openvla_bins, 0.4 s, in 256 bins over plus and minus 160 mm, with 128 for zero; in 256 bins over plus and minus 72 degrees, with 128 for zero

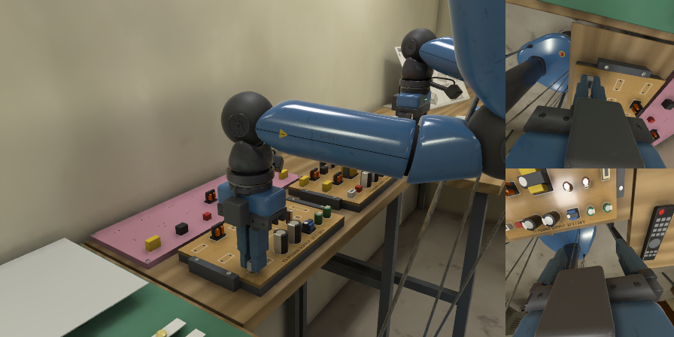R 374 -59 988, 4 94 34, 61 -29 74, 94. L 1 142 647, 3 94 33, -79 -18 59, 11. Camera 382, -4 -94 -34

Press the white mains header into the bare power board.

128 128 128 128 128 128 255 128 131 129 128 128 128 16
